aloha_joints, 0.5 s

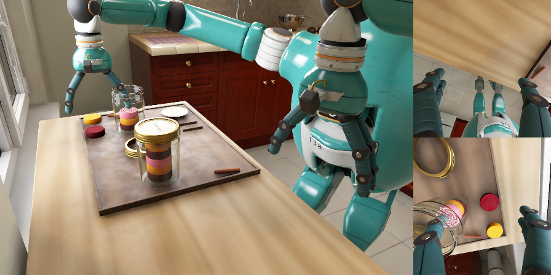R joints 115 93 -79 80 103 -95 45, 534 -468 89, 0 0 -100, 86 -52 0, 126, tips 0 -74 146, 12 74 147, -12 74 146. L joints 127 59 -70 105 -71 98 -13, 462 92 130, 0 0 -100, 0 -100 0, 126, tips 0 75 145, 12 -74 147, -12 -74 147. Torso joints 371. Base. Camera 857 243 363, -64 -63 -45, -71 71 2
[2.214, 1.028, -1.228, 1.831, -1.237, 1.715, -0.234, 1.00, 0.000, 0.075, 0.145, 0.012, -0.074, 0.147, -0.012, -0.074, 0.147, 2.002, 1.618, -1.382, 1.395, 1.795, -1.662, 0.789, 1.00, 0.000, -0.074, 0.146, 0.012, 0.074, 0.147, -0.012, 0.074, 0.146, 0.371, 0.000, 0.000, 0.000]

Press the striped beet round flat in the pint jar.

[2.215, 1.029, -1.227, 1.831, -1.236, 1.716, -0.234, 1.00, 0.000, 0.075, 0.145, 0.012, -0.074, 0.147, -0.012, -0.074, 0.147, 2.026, 1.545, -1.379, 1.415, 1.790, -1.671, 0.149, 1.00, 0.000, -0.075, 0.145, 0.012, 0.074, 0.147, -0.012, 0.074, 0.146, 0.370, 0.000, 0.000, 0.000]
